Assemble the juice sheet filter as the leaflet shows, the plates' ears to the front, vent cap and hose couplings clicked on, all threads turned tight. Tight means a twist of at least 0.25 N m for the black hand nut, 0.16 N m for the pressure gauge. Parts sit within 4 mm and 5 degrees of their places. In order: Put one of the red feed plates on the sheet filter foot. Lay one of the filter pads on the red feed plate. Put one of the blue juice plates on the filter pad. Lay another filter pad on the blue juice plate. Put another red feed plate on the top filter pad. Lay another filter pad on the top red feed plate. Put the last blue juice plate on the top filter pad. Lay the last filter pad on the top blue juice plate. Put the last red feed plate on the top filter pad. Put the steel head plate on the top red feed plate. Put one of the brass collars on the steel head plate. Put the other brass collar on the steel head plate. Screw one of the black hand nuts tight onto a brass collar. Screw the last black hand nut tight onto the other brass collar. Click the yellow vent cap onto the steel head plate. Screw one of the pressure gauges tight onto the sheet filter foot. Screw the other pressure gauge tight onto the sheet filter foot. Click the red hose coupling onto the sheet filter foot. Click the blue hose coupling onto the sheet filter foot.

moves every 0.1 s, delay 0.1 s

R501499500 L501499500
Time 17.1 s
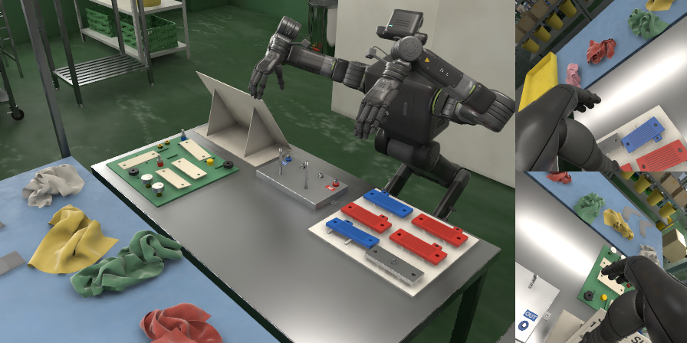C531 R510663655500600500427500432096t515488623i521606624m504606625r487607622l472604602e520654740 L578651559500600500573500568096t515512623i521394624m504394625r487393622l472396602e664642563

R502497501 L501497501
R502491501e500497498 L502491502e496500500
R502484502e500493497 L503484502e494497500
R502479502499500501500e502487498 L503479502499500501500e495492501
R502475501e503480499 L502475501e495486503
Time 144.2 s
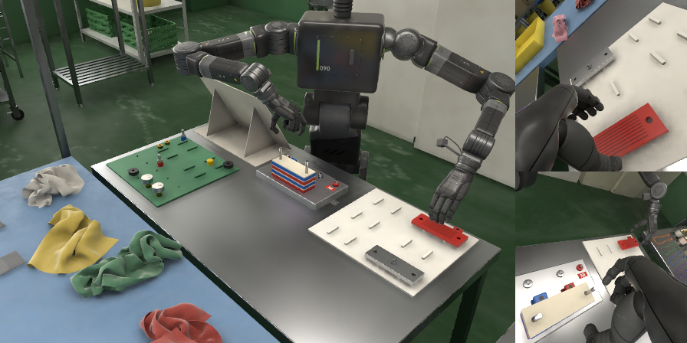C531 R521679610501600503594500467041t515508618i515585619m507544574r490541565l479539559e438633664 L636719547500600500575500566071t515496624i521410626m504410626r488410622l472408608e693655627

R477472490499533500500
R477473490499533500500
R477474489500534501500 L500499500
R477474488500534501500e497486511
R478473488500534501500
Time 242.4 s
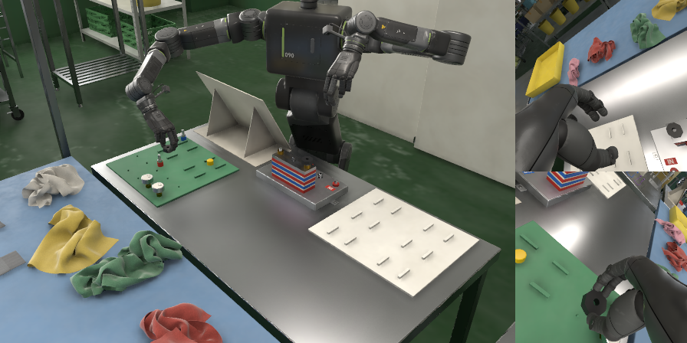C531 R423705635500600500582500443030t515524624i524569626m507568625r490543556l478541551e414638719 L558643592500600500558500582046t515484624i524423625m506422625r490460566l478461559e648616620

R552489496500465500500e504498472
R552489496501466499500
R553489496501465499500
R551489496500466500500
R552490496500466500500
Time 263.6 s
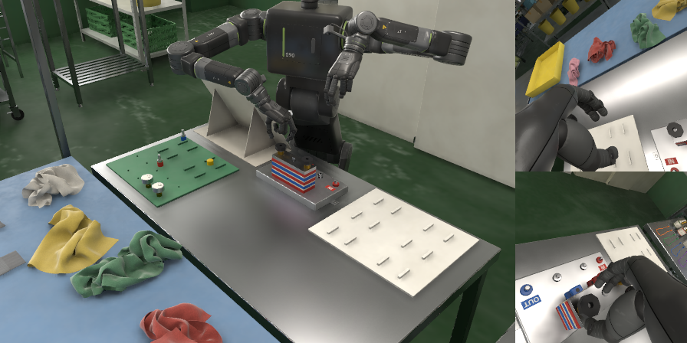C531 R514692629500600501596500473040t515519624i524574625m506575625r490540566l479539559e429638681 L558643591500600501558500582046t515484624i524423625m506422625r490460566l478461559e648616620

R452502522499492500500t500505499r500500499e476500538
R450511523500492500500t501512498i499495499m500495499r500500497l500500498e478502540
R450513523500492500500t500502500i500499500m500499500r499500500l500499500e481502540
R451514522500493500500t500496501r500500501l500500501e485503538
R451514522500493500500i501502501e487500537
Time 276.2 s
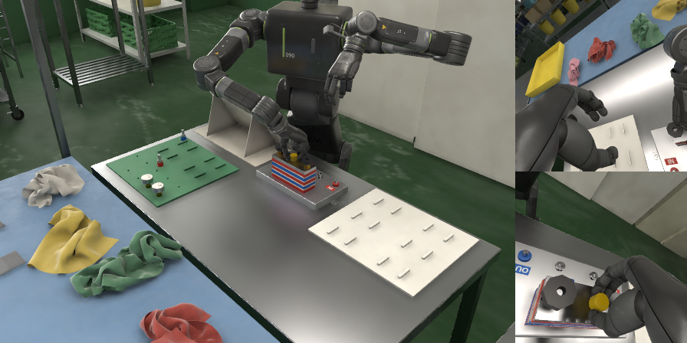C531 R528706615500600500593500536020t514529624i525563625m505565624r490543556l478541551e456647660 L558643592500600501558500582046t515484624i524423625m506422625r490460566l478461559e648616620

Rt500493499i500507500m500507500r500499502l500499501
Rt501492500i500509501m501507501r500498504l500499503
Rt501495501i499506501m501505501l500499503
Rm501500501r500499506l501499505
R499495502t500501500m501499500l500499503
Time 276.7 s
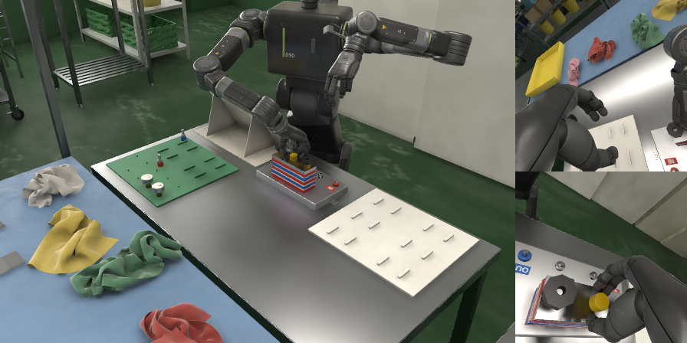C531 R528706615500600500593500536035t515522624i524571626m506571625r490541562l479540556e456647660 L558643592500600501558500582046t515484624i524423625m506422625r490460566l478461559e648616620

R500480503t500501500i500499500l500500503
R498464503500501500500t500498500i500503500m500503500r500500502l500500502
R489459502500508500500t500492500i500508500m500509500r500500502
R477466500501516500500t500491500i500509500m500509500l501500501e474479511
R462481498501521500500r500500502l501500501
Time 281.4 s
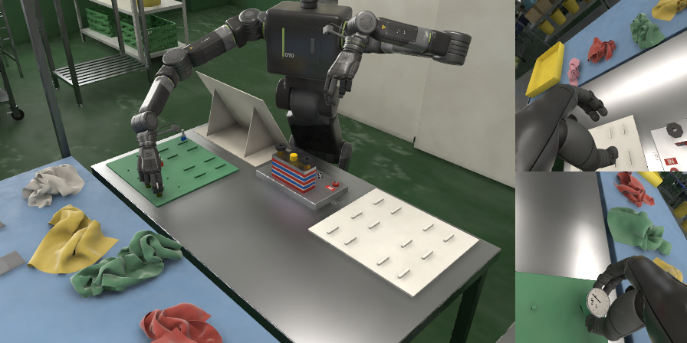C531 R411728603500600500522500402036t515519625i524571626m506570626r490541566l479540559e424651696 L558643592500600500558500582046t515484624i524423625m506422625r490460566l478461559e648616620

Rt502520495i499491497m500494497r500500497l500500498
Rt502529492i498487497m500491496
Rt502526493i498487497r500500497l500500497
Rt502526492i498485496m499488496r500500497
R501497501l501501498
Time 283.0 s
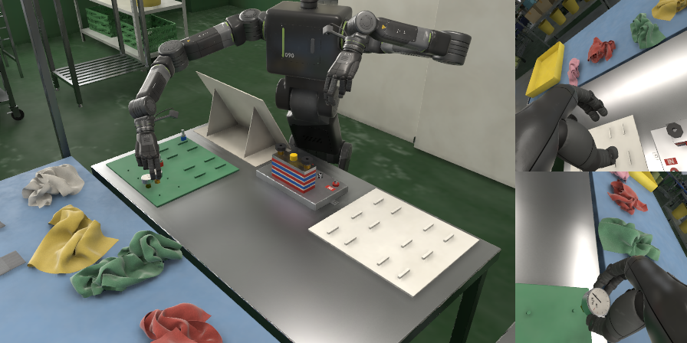C531 R411714603500600500522500402034t515522624i524571625m505570625r490542556l478542551e420644699 L558643592500600501558500582046t515484624i524423625m506422625r490460566l478461559e648616620

hold
R509489499500499500500e498491500
R519479498500497500500
R531473496500494500500
R539476496500492500500
R542478495500492500500
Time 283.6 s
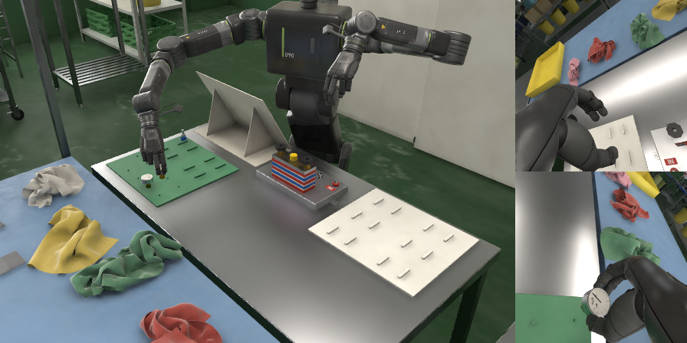C531 R422705602500600500529500404034t515522624i524571625m505570625r490542556l478542551e419639700 L558643592500600500558500582046t515484624i524423625m506422625r490460566l478461559e648616620

R540481495500492500500
R535484495500494500500e501489493
R528488497500496499500
R517492499
hold
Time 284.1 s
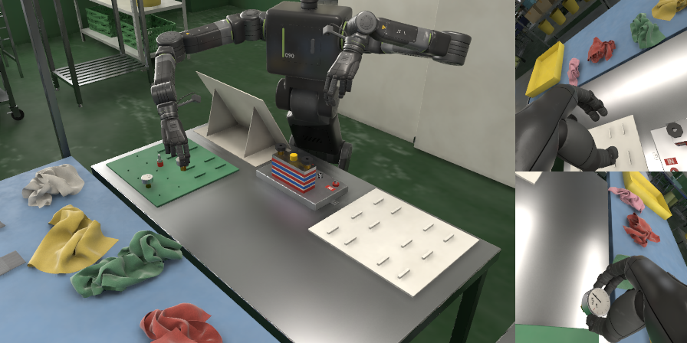C531 R438699600500600500538500407034t515522624i524571625m505570625r490542556l478542551e419635697 L558643592500600501558500582046t515484624i524423625m506422625r490460566l478461559e648616620

R501498501500500500500
R500499501
hold
B498502498
B494509491
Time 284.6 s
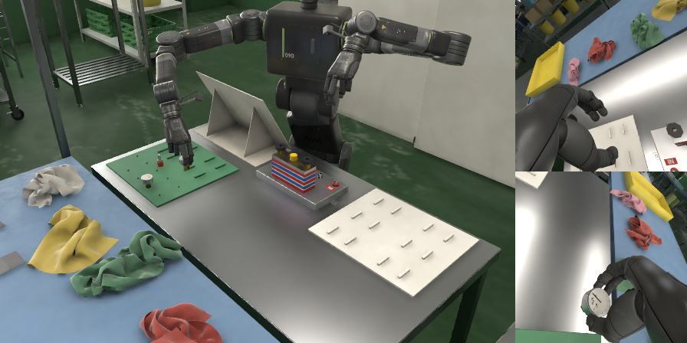C531 R438699600500600500538500407034t515522624i524571625m505570625r490542556l478542551e419635697 L558643592500600501558500582046t515484624i524423625m506422625r490460566l478461559e648616620

B487519481
B481529472
B475537464
B471544457
B468549453
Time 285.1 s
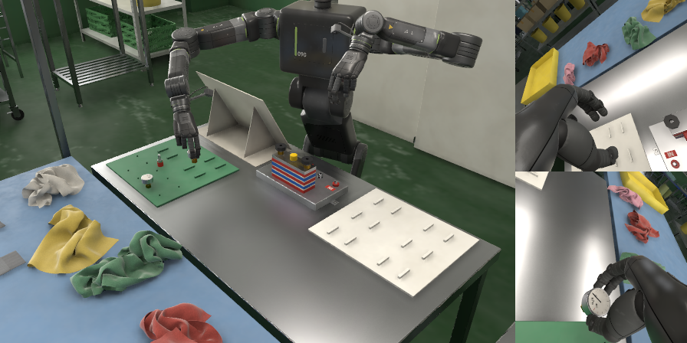C531 R449698618500600500525500403034t515522624i524571625m505570625r490542556l478542551e438635714 L566643594500600500568500573046t515484624i524423625m506422625r490460566l478461559e658616612

B466554449
B466554447
B466554447
B467551450
B469547454
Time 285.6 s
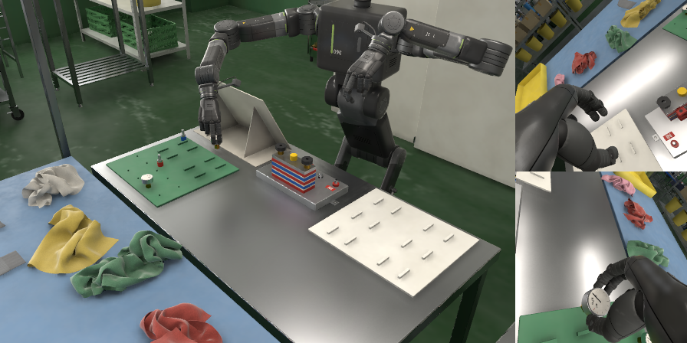C531 R465698639500600500507500400034t515522624i524571625m505570625r490542556l478542551e476635738 L577643595500600501580500560046t515484624i524423625m506422625r490460566l478461559e671616594

B473541460
B479533469
B484524477
B491513486
hold
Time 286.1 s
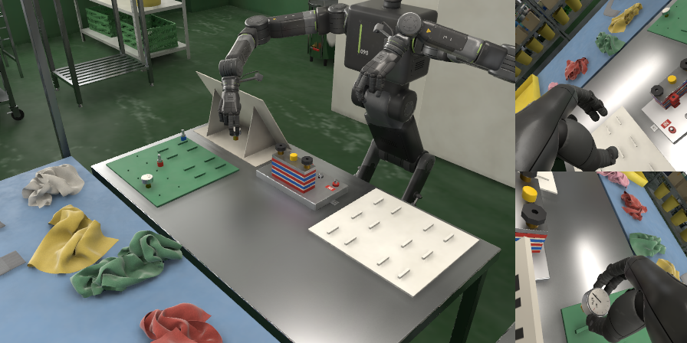C531 R478698650500600500497500400034t515522624i524571625m505570625r490542556l478542551e499635748 L584643594500600501586500551046t515484624i524423625m506422625r490460566l478461559e676616583

hold
hold
hold
hold
hold
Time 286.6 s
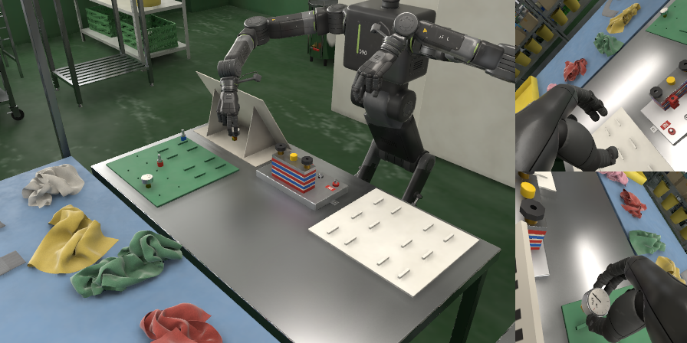C531 R477698651500600500496500400034t515522624i524571625m505570625r490542556l478542551e499635747 L583643595500600501586500551046t515484624i524423625m506422625r490460566l478461559e677616583

hold
hold
hold
hold
R516493492500494500500
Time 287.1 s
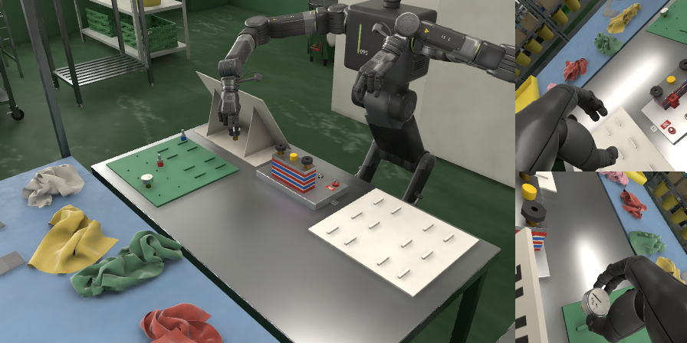C531 R477699651500600500496500400034t515522624i524571625m505570625r490542556l478542551e499635747 L583643594500600501586500551046t515484624i524423625m506422625r490460566l478461559e677616583

R531487483500486500500
R543482476500478500500
R547481476500472500500
R551479477500468500500e502497472
R551478482500468500500e502494470
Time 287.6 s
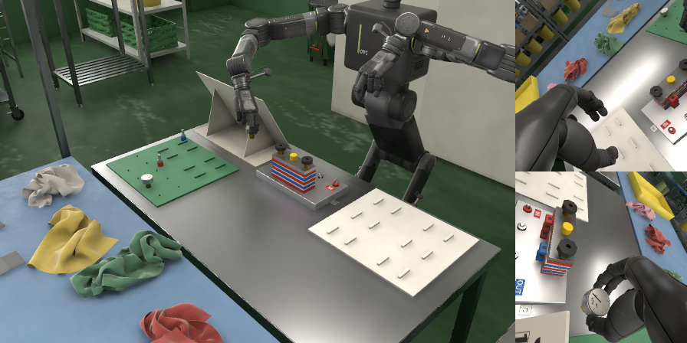C531 R498691640500600500536500407034t515522624i524571625m505570625r490542556l478542551e500635737 L583643594500600501586500551046t515484624i524423625m506422625r490460566l478461559e677616583

R551476492500468500500
R552476500500468500500
R553485498500468500500
R555496489500468499500
R555505481500468499500e515506453
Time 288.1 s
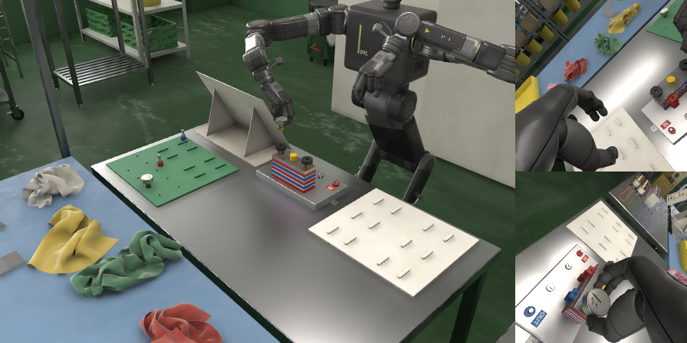C531 R525682635500600500581500441034t515522624i524571625m505570625r490542556l478542551e502634724 L583643595500600500586500551046t515484624i524423625m506422625r490460566l478461559e677616583

R553509477500468500500e520505449
R550514476500469500500e526508446
R549520477500471500500e531512447
R539530481500482500500e528517461
R529541487e522522476
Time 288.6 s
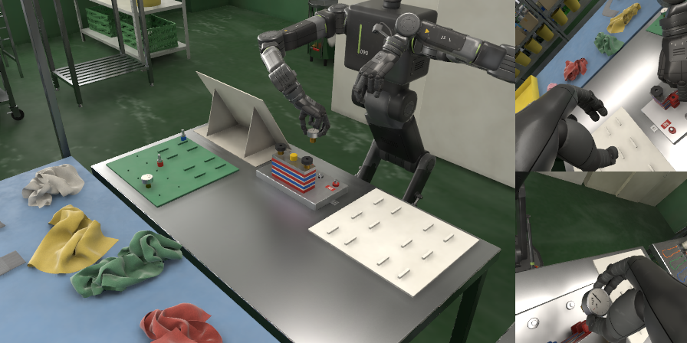C531 R550692623500600500599500487034t515522624i524571625m505570625r490542556l478542551e515639699 L583643594500600501586500551046t515484624i524423625m506422625r490460566l478461559e677616583

R514548495e515525489
R504546500
R499540502
R500529501
R501515501
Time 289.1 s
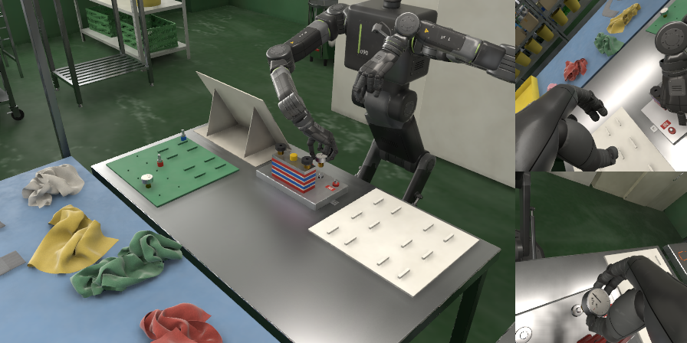C531 R553714621500600500599500488034t515522624i524571625m505570625r490542556l478542551e521650696 L583643594500600500586500551046t515484624i524423625m506422625r490460566l478461559e676616583

hold
R500499501
hold
hold
R500499501
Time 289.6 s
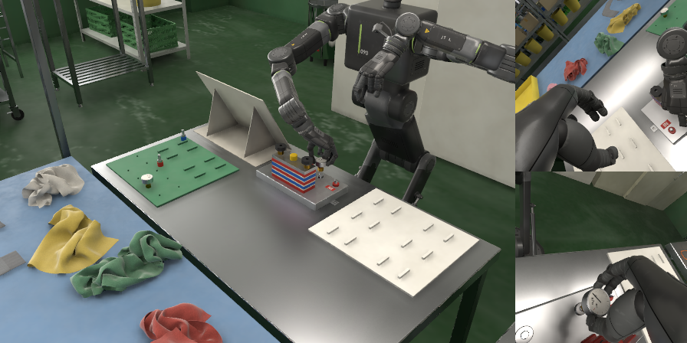C531 R553716621500600500599500488034t515522624i524571625m505570625r490542556l478542551e522651696 L583643594500600501586500551046t515484624i524423625m506422625r490460566l478461559e676616583

R500501501
R500503501
R500504501
R500503501
R500503502
R500503502
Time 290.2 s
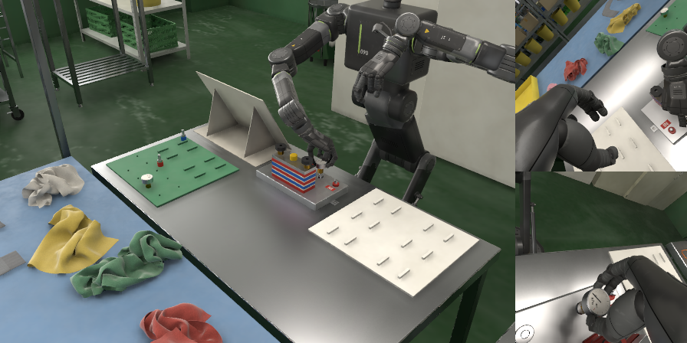C531 R553718621500600500599500488034t515522624i524571625m505570625r490542556l478542551e522653695 L583643594500600501586500551046t515484624i524423625m506422625r490460566l478461559e676616583

R500504502
R501502501
R500501501
hold
hold
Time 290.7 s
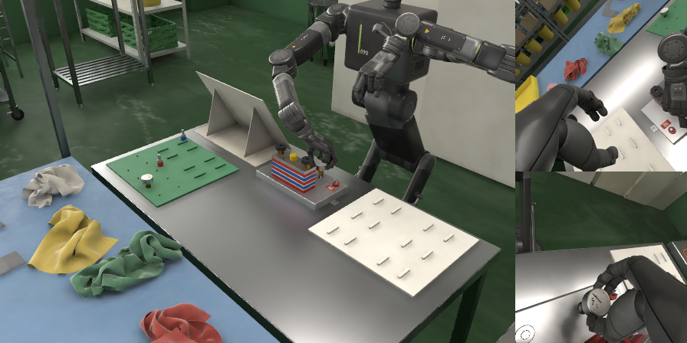C531 R553719621500600500599500488034t514522624i524571625m505570625r490542556l478542551e523653695 L583643594500600501586500551046t515484624i524423625m506422625r490460566l478461559e676616583

R500499502500520500500e486498516
R500499502500539500500
R500499502500545500500
R500499502499542500500
R500499501499534500500t503516497i498491498m501493498r500501500e486487515
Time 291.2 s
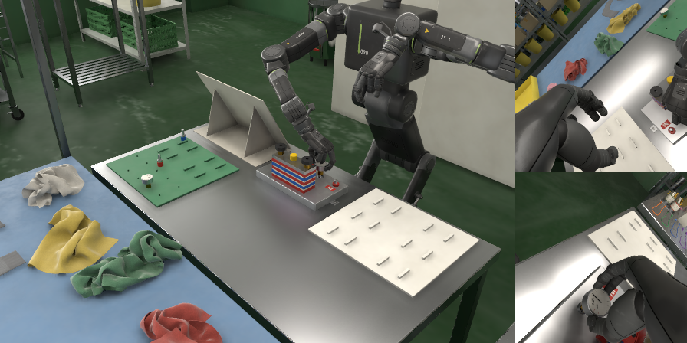C531 R553719621500600500578501437033t514522624i524571625m505570625r490542556l478542551e514652707 L583643595500600501586500551046t515484624i524423625m506422625r490460566l478461559e676616583

R501499500499520499500t501503500i500498500m500499500r500501500
R502499499t500499500i500501500m500501500r500499500
R504499497500501500500t500499500i500502500m499502500r500499500
R508499497i500503500m500502500
R515499500t500500499i500503500m500503500
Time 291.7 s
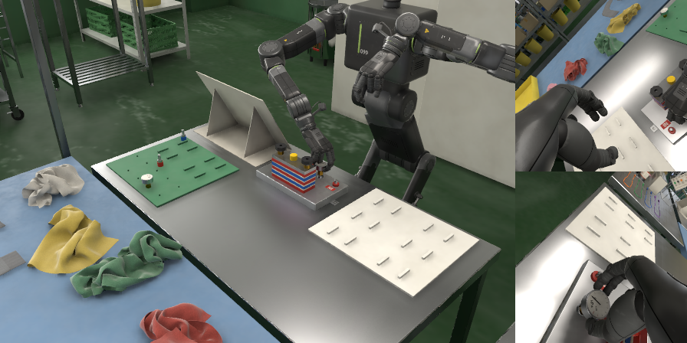C531 R554719620500600500565500424042t513515624i524573625m505572625r490542556l478542551e513649707 L583643594500600501586500551046t515484624i524423625m506422625r490460566l478461559e677616583

R520499501t501499499i500506500m500506500r500499502l500499501
R523499498t504502500m500506500r500499504l500499503
R520498492t504507500m501504500l501497504
R515498485t502511500r500500506l501499505
R508498481t499514500
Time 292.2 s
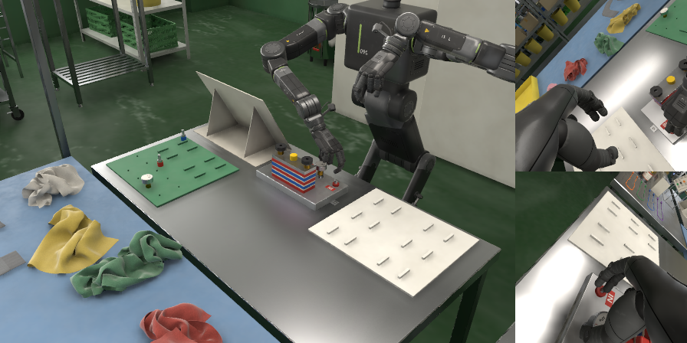C531 R564719617500600501565500424054t521510624i524578625m506578625r490540562l479539556e516649703 L583643595500600500586500551046t515484624i524423625m506422625r490460566l478461559e677616583

R499498479t496513500r500500504l500500503
R489499482t492509500
R482500489t492503500r500500502l500500502e504501494
R479500496t492498500e500500499
R479500503t494494500e496500505
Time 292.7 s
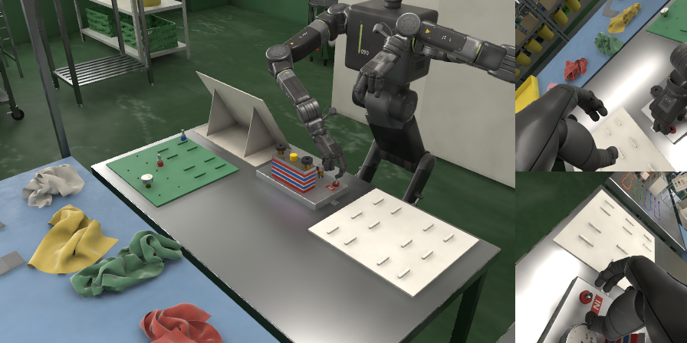C531 R560719610500600500565500424038t515526624i524578625m506579625r490540566l478539559e519650698 L583643594500600501586500551046t515484624i524423625m506422625r490460566l478461559e676616583

R481500510t496491501
R487500517t499490501
R494500520t501490501
R502500521t504492500
R510499519t506494500
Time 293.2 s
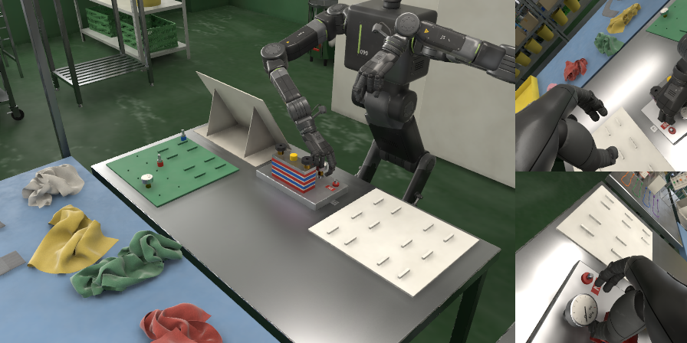C531 R554719618500600500566500424052t509511624i524578625m506579625r490540566l478539559e514650705 L583643594500600501586500551046t515484624i524423625m506422625r490460566l478461559e676616583

R516499514t507498500
R519499507t506502501
R519499499t505505501
R517498492t503507500e508498486
R512498485t501509500e510498483
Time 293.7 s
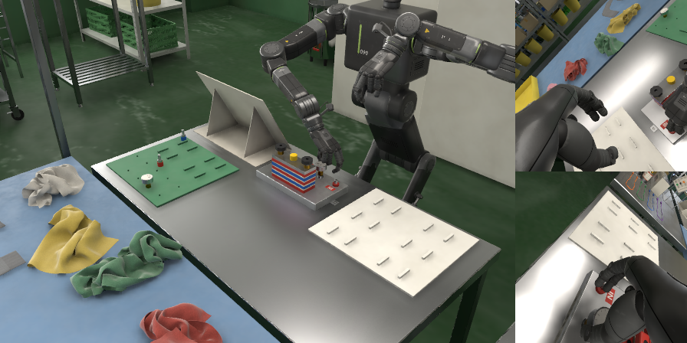C531 R562720619500600500566500424057t518507625i524578625m506579625r490540566l478539559e515649704 L583643594500600501586500551046t515484624i524423625m506422625r490460566l478461559e677616583

R506498482t499511500
R498498480t495510500
R489498482t492507499
R482499487t490503499
R478500495t491498499
